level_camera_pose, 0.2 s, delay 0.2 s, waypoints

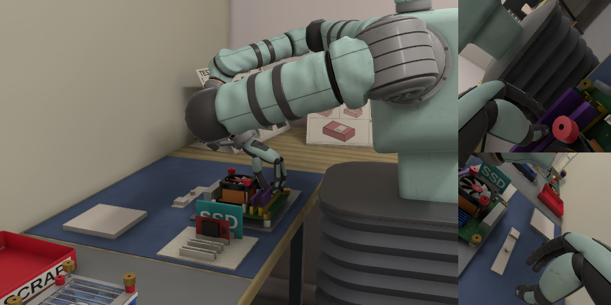R -58 319 1273, 0 100 -1, -60 0 -80, 28, tips 13 19 104, 20 60 106, 5 60 105. L 92 386 1056, 13 99 -3, -93 13 35, 4, tips 12 -30 104, 22 -47 106, 6 -48 105. Base. Camera 449, 0 27 96, 100 0 0
R485580568500600499440500420028t500500500i500500500m500500500 L523597514513599497407513535004t500500500i500500500m500500500 B500500500

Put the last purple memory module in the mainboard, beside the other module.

R485580568500600500439500421029 L523596514513599498407513535008t500501500i500499500m500499500
